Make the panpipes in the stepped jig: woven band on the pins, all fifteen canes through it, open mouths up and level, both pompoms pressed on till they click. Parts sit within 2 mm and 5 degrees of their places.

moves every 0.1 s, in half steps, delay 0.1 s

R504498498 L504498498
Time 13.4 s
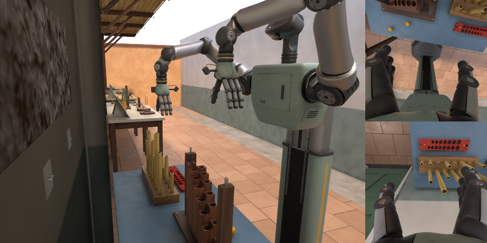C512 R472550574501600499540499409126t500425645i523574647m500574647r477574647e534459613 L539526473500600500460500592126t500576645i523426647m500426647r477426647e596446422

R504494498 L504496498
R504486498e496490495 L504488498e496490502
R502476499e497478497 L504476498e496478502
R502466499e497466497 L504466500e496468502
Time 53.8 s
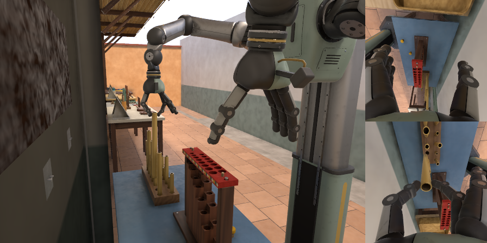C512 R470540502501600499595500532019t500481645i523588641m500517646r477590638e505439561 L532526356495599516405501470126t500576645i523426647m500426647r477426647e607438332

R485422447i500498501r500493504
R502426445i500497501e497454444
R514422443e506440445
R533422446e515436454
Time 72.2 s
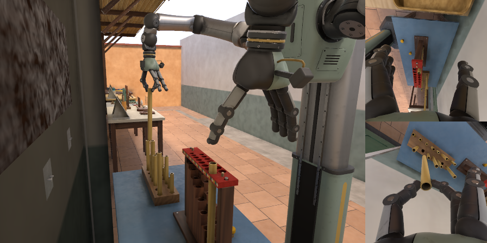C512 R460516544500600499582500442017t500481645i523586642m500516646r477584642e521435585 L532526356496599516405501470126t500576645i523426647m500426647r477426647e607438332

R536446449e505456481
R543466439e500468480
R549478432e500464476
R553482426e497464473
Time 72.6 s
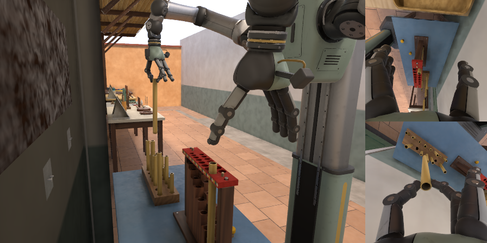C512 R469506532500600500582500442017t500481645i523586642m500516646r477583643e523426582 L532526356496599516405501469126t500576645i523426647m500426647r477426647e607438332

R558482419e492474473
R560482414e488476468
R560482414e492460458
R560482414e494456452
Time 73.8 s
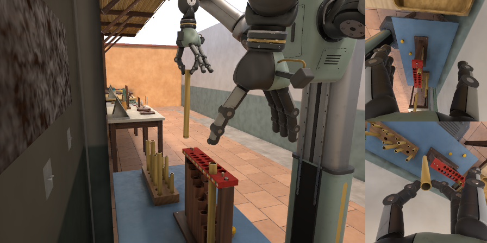C512 R507497476500600500581500442017t500481645i523586642m500516646r477583643e518406551 L532526356496599516405501470126t500576645i523426647m500426647r477426647e607438332

R544500406e486494410
R539502406e491496406
R536502403e497496403
R534502404e500500402
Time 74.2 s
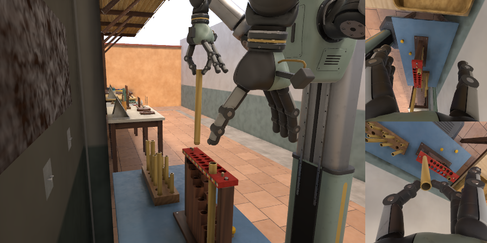C512 R516497455501600501581500442017t500481645i523586642m500516646r477583643e516403531 L532526355496599516405501470126t500576645i523426647m500426647r477426647e607438332

R534502404e505504402
R534502404e513508405
R533500407e520510406
R531502412e524510411
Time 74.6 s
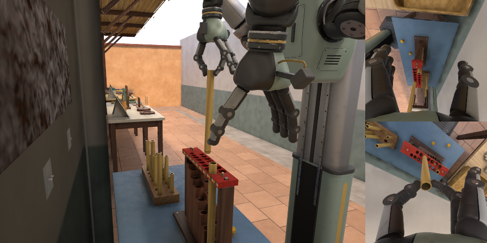C512 R523498433501600500581500442017t500481645i523586642m500516646r477583643e518403509 L532526355496599516405501469126t500576645i523426647m500426647r477426647e607438332

R528500420e525510419
R524500430e526510430
R520498447
R515498465
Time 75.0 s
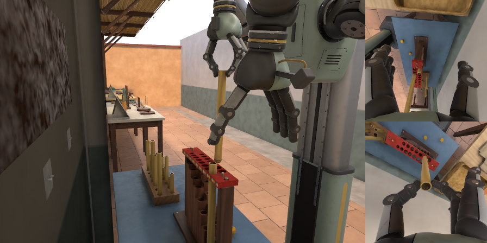C512 R529499416501600501581500442017t500481645i523586642m500516646r477583643e524405492 L532526355495599516405501469126t500576645i523426647m500426647r477426647e607438332

R509498481
R505498491
R504498498
hold
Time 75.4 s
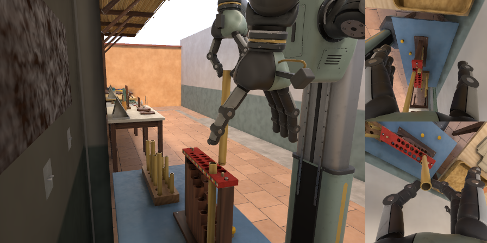C512 R531499411500600500581500442017t500481645i523586642m500516646r477583643e527406486 L532526355496599516405501470126t500576645i523426647m500426647r477426647e607438332

hold
hold
hold
hold
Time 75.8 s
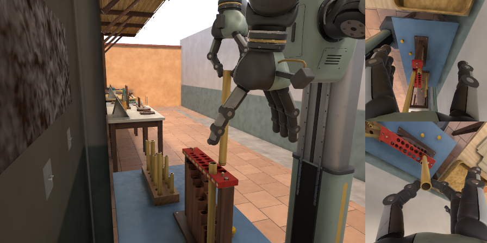C512 R531499411500600500581500442017t500481645i523586642m500516646r477583643e527406486 L532526355496599517405501470126t500576645i523426647m500426647r477426647e607438332

R501498506
hold
hold
hold
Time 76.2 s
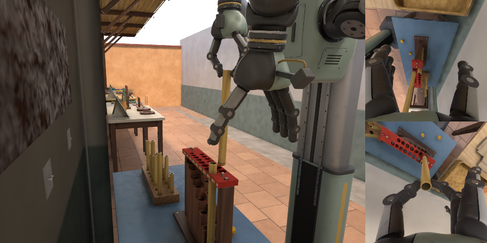C512 R531499411500600500581500442017t500481645i523586642m500516646r477583643e527406487 L532526355496599516405501469126t500576645i523426647m500426647r477426647e607438332

R502504504499500498500
R501508502
R499508503
R499508503497500499500
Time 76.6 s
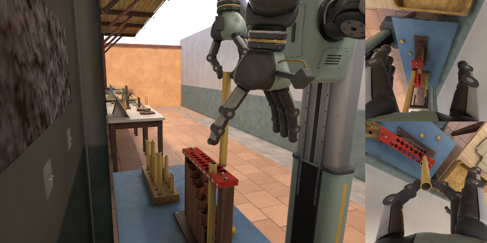C512 R530500411501600500581499442017t500481645i523586642m500516646r477583643e526407487 L532526355495599517405501470126t500576645i523426647m500426647r477426647e607438332

R500510504
R500508504499500498500
R500504504
hold
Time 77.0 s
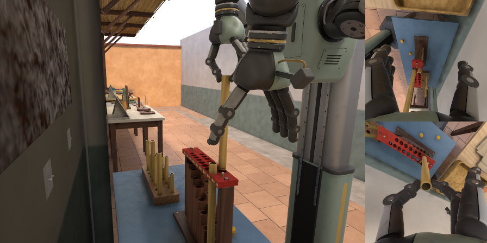C512 R530502411502600499581497442017t500481645i523586642m500516646r477583643e524408487 L532526355496599516405501470126t500576645i523426647m500426647r477426647e607438332

hold
hold
hold
R501500502498500501500
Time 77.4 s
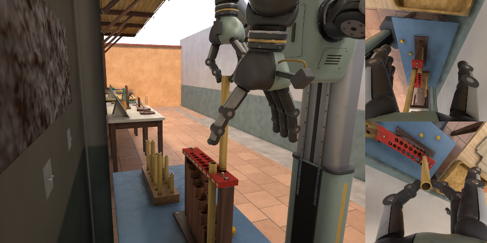C512 R530502411502600499581497442017t500481645i523586642m500516646r477583643e524409487 L532526355495599517405501470126t500576645i523426647m500426647r477426647e607438332

hold
R502500504
R502500504
R502502504
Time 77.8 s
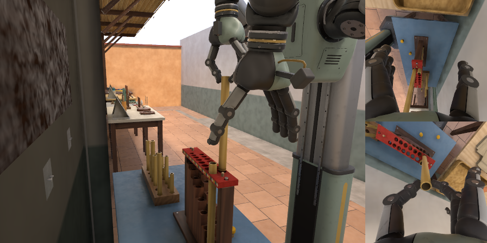C512 R530503411502600498581497442017t500481645i523586642m500516646r477583643e524409487 L532526355495599517405501470126t500576645i523426647m500426647r477426647e607438332

R502506504
R502508504
R502512504
R502514504
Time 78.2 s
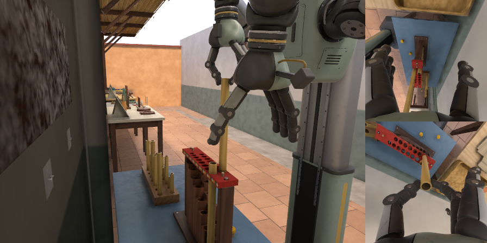C512 R530504411502600498581497442017t500481645i523586642m500516646r477583643e524409487 L532526355495599517405501470126t500576645i523426647m500426647r477426647e607438332

R503510503
hold
R502498504
hold
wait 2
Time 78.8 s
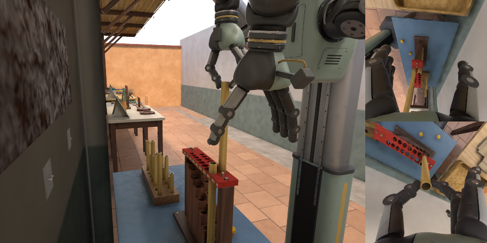C512 R530506411502600498582497442017t500481645i523586642m500516646r477583643e523411486 L532526355496599516405501470126t500576645i523426647m500426647r477426647e607438332

R502522504
R502548504
R502572504
R501584502e486544478
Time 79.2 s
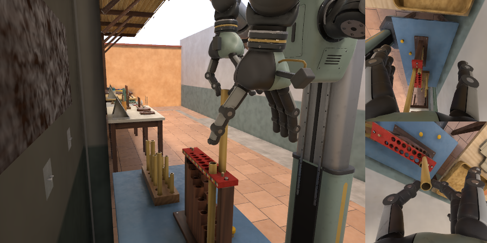C512 R530513411502600498581497442017t500481645i523586642m500516646r477583643e521414485 L532526355495599516405501469126t500576645i523426647m500426647r477426647e607438332

R502592504
R503592503
R503590503
R502584504
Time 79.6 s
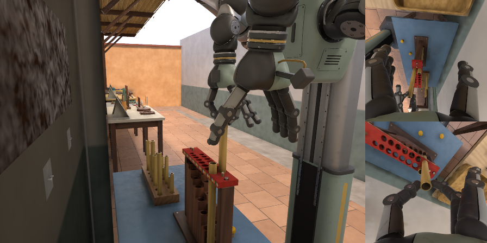C512 R530533411502600499582497442017t500481645i523586642m500516646r477583643e518424480 L532526355495599516405501470126t500576645i523426647m500426647r477426647e607438332

R502568504
R502548504e499532483
R502524504e502512490
hold
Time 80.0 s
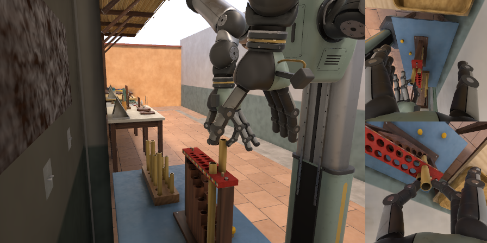C512 R530547411502600499582497442017t500481645i523586642m500516646r477583643e516434476 L532526355495599516405501469126t500576645i523426647m500426647r477426647e607438332

hold
hold
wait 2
R501498502
R501498502
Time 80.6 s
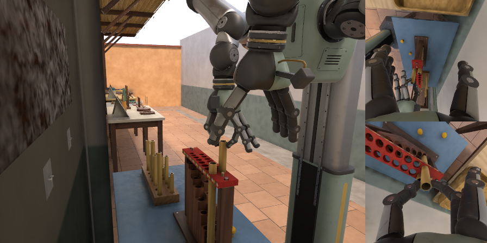C512 R530547411502600498582497442017t500481645i523586642m500516646r477583643e516434476 L532526355496599517405501470126t500576645i523426647m500426647r477426647e607438332

R501498502
hold
hold
R502500505
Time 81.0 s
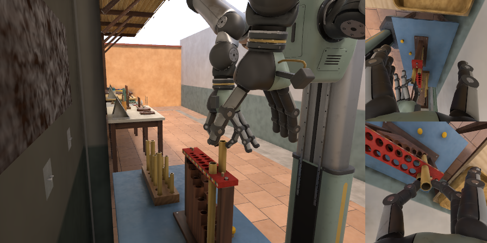C512 R530547411502600498582497442017t500481645i523586642m500516646r477583643e516434476 L532526355496599516405501470126t500576645i523426647m500426647r477426647e607438332

R503504507
R502510505
R502516504
R503522503
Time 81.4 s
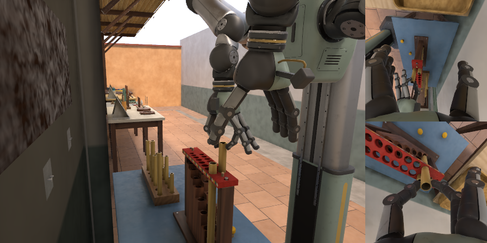C512 R530550411502600498582497442017t500481645i523586642m500516646r477583643e516436476 L532526355495599516405501470126t500576645i523426647m500426647r477426647e607438332

R503526503e495532493
R502526504e488542499
R502526504
R500522504
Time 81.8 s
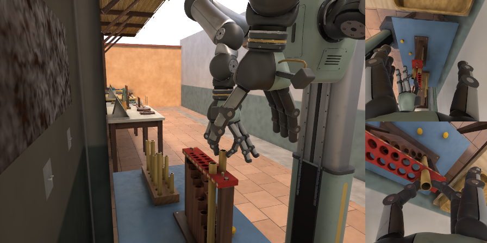C512 R530555411502600498582497442017t500481645i523586642m500516646r477583643e515441476 L532526355495599517405501469126t500576645i523426647m500426647r477426647e607438332

R502516504
hold
hold
hold
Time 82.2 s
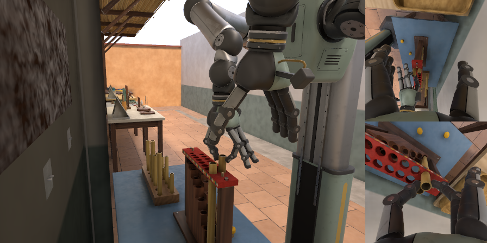C512 R530558411502600498582497442017t500481645i523586642m500516646r477583643e514444475 L532526355496599516405501470126t500576645i523426647m500426647r477426647e607438332

R501502502
R501504502501500502500e500516496
R503508501e498522496
R503512501e497528497
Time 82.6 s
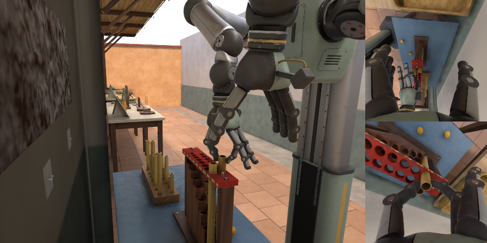C512 R530559411502600498582498442017t500481645i523586642m500516646r477583643e514446475 L532526355496599516405501469126t500576645i523426647m500426647r477426647e607438332

R502518504e498524496
R502520504
R501512502
hold
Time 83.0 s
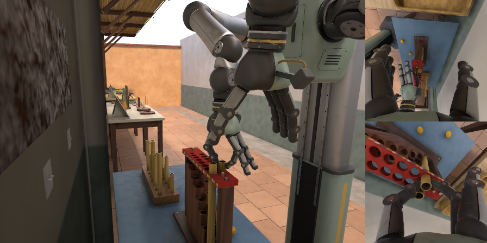C512 R530563411502600499582498442017t500481645i523586642m500516646r477583643e514450474 L532526355496599516405501470126t500576645i523426647m500426647r477426647e607438332

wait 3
R502498504t500504499i500504497m500494498
R502496504t500501500i500501499m500498500
Rt500499500i500501500m500501500
R502494504
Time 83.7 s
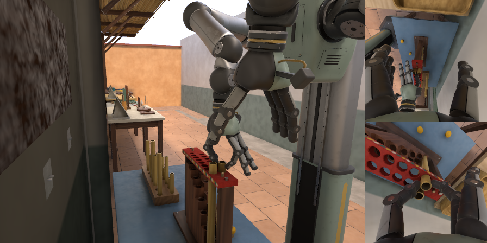C512 R530563411501600498582498442018t500481645i523584643m500516647r477583643e514450474 L532526355496599517405501470126t500576645i523426647m500426647r477426647e607438332

R502482504t500499500
R502470504t500499500m500501500
R499456507500498500500t500497500i500502499m500503500r500503499
R495452518500494500500t500493500i500507496m500507500r500508495
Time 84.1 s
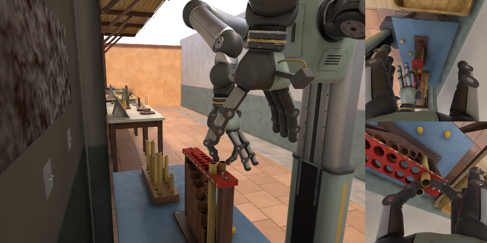C512 R530558411502600498582498443020t500480645i523587642m500518646r477583643e513448475 L532526355496599517405501470126t500576645i523426647m500426647r477426647e607438332

R483466536500488500500t500492500i500510493m500509500r500513492
R472484556500482500500t500493500i500510493r500512492
R461496576500474500500i500508494r500511492e472476556
R454498588500470500500i500507494m500502500r500506495e471472568
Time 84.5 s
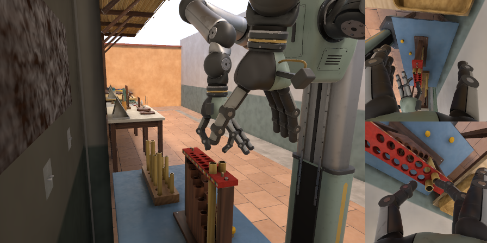C512 R525553420502600499588498452036t500472645i523596635m500526646r477596635e510442482 L532526355495599517405501470126t500576645i523426647m500426647r477426647e607438332

R449498597500468500500i500504496r500505496e472474576
R451500596501466502500i500504496r500503497
R450498599501466502500
R451498596500466500500
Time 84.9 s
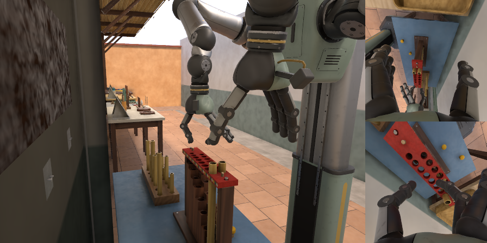C512 R514553440501600499597498475039t500471645i523601630m500527646r477601630e503436499 L532526355496599517405501470126t500576645i523426647m500426647r477426647e607438332

R449498597500466500500
R449500597501466502500e487500584
R449500597501466502500e486514598
R450500599500468500500e491522603
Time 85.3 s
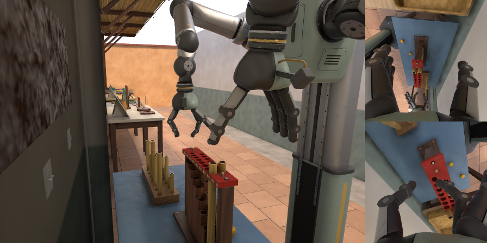C512 R502553460501600499600499501039t500471645i523602629m500527646r477602629e500433518 L532526355495599517405501470126t500576645i523426647m500426647r477426647e607438332

R450500599501468502500e497528602
R450502599501470502500e502536600
R451508596501474502500e508532588
R449512597501480502500e513534584
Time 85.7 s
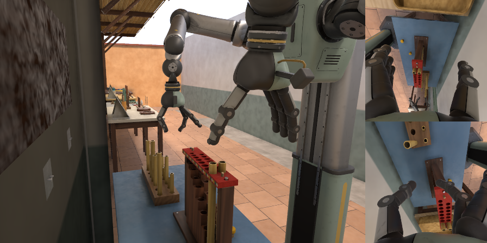C512 R490553481501600499597499524039t500471645i523602629m500527646r477602629e499439542 L532526356496599517405501470126t500576645i523426647m500426647r477426647e607438332

R451520596500488500500e516536576
R451526596500494500500e519542573
R452530594e519536557
R452532594e519538553
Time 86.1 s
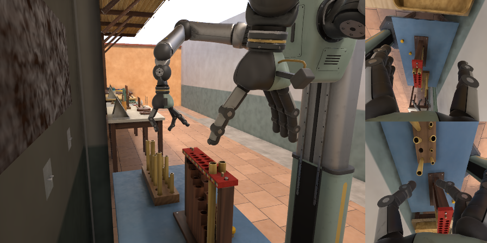C512 R479558501502600499595499532039t500471645i523602629m500527646r477602629e502447560 L532526355495599517405501469126t500576645i523426647m500426647r477426647e607438332

R452530594501500502500e519538548
R454532593
R461538576
R470542557
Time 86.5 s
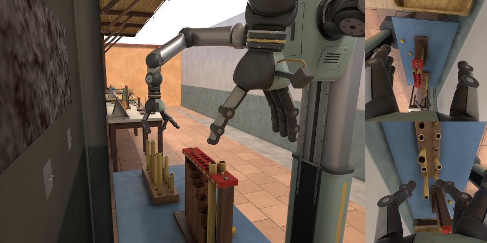C512 R468565521501600499595499532039t500471645i523602629m500527646r477602629e507454571 L532526356496599516405501470126t500576645i523426647m500426647r477426647e607437332

R484538533e502534504
R495530513
R501516502
hold
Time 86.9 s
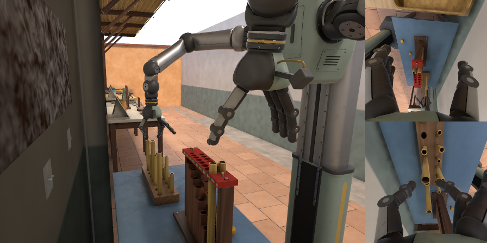C512 R464573527501600499595499532039t500471645i523602629m500527646r477602629e508460572 L532526356496599516405501469126t500576645i523426647m500426647r477426647e607439332

hold
R503498501
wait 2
R502498499
hold
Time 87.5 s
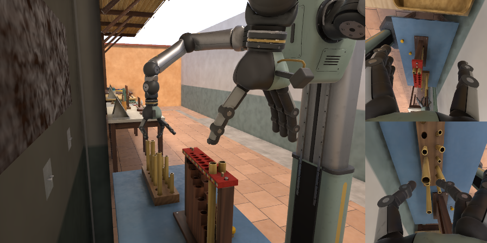C512 R464574527501600499595499532039t500471645i523602629m500527646r477602629e508460572 L532526356496599516405501470126t500576645i523426647m500426647r477426647e607438332

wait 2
R502512499t500504500m500497500
R504524498502500499500t500508500m500493500
R504530500t500511500m500490500
R503528501500500500500t500503500m500499500
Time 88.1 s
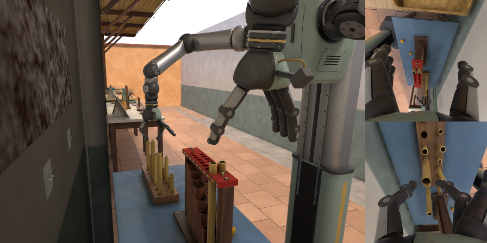C512 R464576526501600500595499532034t500473645i523602629m500525647r477602629e507462571 L532526356496599516405501470126t500576645i523426647m500426647r477426647e607438332

R503516501t500505498i500497503m500493498r500498502
R503504501t500502500i500501500m500499500r500501500
Rt500505500m500496500
Ri500501499m500497501
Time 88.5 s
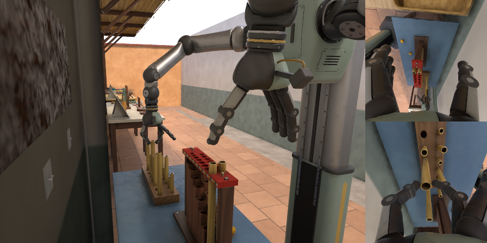C512 R464580526501600500595499532021t500480644i523602630m500518646r477602630e506464570 L532526356496599516405501470126t500576645i523426647m500426647r477426647e607438332

Rt500501500m500498500
R501496502t500503498i500498501m500493497r500498501
R501486502i500496504m500492497r500495504
R503470501t500506498i500494505m500491497r500494505
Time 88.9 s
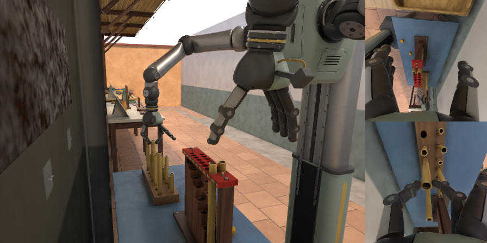C512 R464580526501600500595499532019t500481645i523600632m500518647r477601631e506464570 L532526356496599516405501469126t500576645i523426647m500426647r477426647e607438332

R502444499i500495504r500496503
R503422501i500496503m500493498r500498502
R503404501i500497502
R504396500m500492498
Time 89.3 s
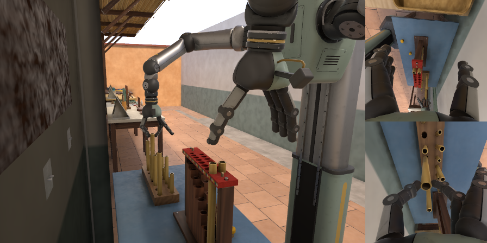C512 R464569526501600500595499532018t500482645i523594637m500517646r477592638e508459573 L532526356496599516405501470126t500576645i523426647m500426647r477426647e607438332

R505396498i500498501r500499500e511450510
R505394496i500497502r500499501
R506396493i500496503r500497502
R510400489i500496503r500496502e507450497
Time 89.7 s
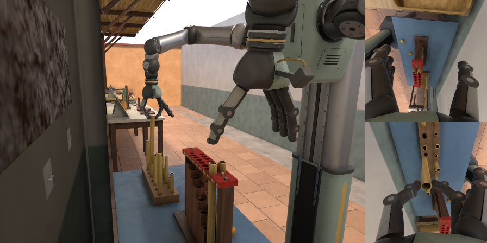C512 R465547526501600500595500532017t500482645i523591639m500517647r477591638e512449577 L532526356495599516405501470126t500576645i523426647m500426647r477426647e607438332

R518410477i500498501r500498501e506440489
R528424464i500502498r500498501e501442478
R537442446i500503498r500497502e497452473
R546454431500500500500i500499500e495448465
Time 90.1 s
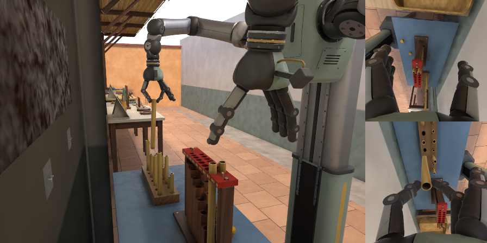C512 R468527521501600500595499532017t500482645i523587641m500517647r477588640e514437576 L532526356496599516405501470126t500576645i523426647m500426647r477426647e607438332

R552460425e491456460
R555458421e490460457
R557460420i500496502e493452449
R556458418e494452446
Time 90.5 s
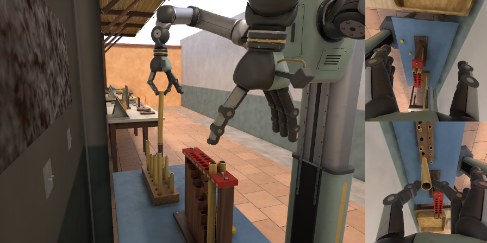C512 R479518505500600500595499532017t500482645i523586641m500517647r477585642e513427569 L532526356496599516405501470126t500576645i523426647m500426647r477426647e607438332

R557460420e493462444
R557460420e492468442
R556462418e498460435
R554466419e504452430
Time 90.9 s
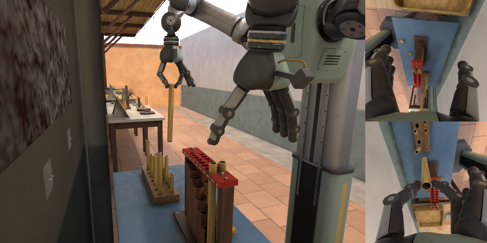C512 R491509488500600500595500532017t500482645i523584642m500517647r477585642e512418557 L532526355496599516405501470126t500576645i523426647m500426647r477426647e607438332

R552474416e500464426
R549482413e493480420
R543494409e489492415
R538500407e490498408
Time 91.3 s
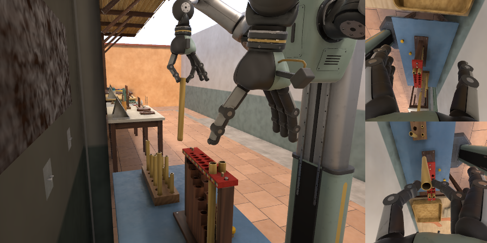C512 R502504469500600501595499532017t500482645i523584642m500517647r477585642e512410541 L532526355495599516405501470126t500576645i523426647m500426647r477426647e607438332

R535504406e494502407
R536504403e501502403
R534502404
R534502404
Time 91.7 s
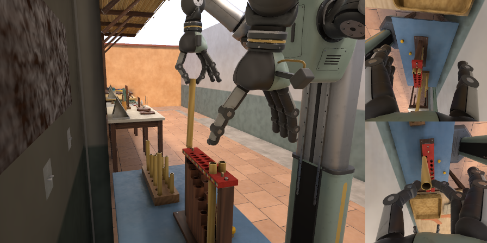C512 R510505447501600501595499532017t500482645i523584642m500517647r477585642e512409520 L532526355496599516405501470126t500576645i523426647m500426647r477426647e607438332

R533502407
R532502414
R526500430
R520498445
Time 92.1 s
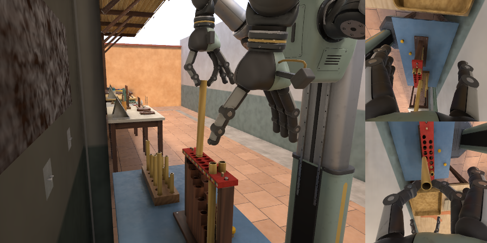C512 R517506427501600501595499532017t500482645i523584642m500517647r477585642e515411500 L532526355495599516405501469126t500576645i523426647m500426647r477426647e607438332

R512498468
R507498486
R505498496
hold
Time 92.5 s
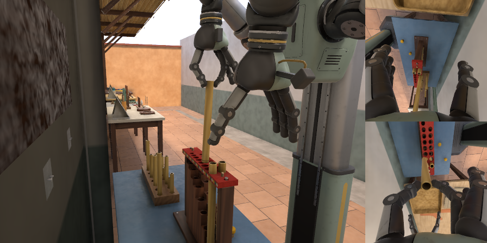C512 R520506418500600500595499532017t500482645i523584642m500517647r477585642e518413491 L532526355495599517405501469126t500576645i523426647m500426647r477426647e607438332

hold
Ri500499501m500491497
hold
hold
